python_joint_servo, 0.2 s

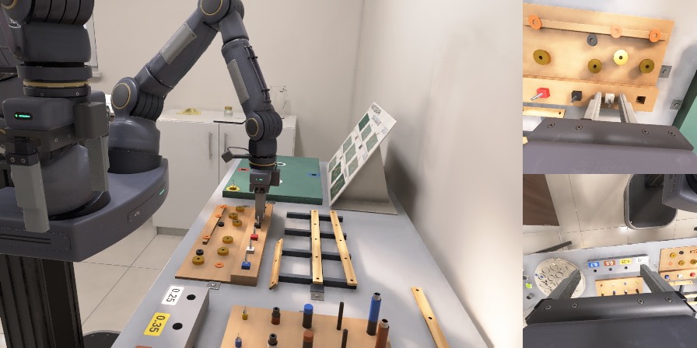R joints 16 -10 -15 113 -21 67 -25, 268 -421 255, 0 0 -100, 0 100 0, 110. L joints -22 49 -7 106 -26 33 41, 431 79 36, 0 0 -100, -3 100 0, 31. Torso joints 531. Base. Camera 538 -801 430, -12 94 -31, 99 13 4
right.servo_j([0.286, -0.169, -0.260, 1.969, -0.371, 1.173, -0.430])
right.gripper.move(0.110)
left.servo_j([-0.376, 0.859, -0.122, 1.858, -0.454, 0.580, 0.717])
left.gripper.move(0.031)
torso.move(0.531)
base.move(0.000, 0.000, 0.000)

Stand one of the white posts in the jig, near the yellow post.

left.servo_j([-0.374, 0.859, -0.121, 1.854, -0.454, 0.584, 0.715])
left.gripper.move(0.000)
